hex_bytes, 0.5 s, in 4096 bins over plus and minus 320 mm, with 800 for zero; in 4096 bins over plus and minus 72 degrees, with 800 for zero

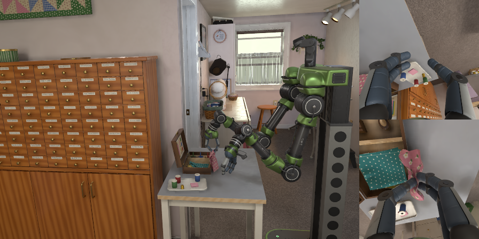R 201 662 1867, 12 99 -2, 98 -13 -16, 0, tips 0 -13 144, 12 3 146, -12 3 146. L 224 644 1482, -25 97 4, -62 -13 -77, 35, tips 0 27 145, 12 -25 146, -12 -25 147. Base. Camera 1595, -1 23 97, 100 4 0

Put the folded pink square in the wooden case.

8015F48D07CE8037FFFFF8008008008008008008008008007FE800801800800800B86800800800800800800800800800800800800
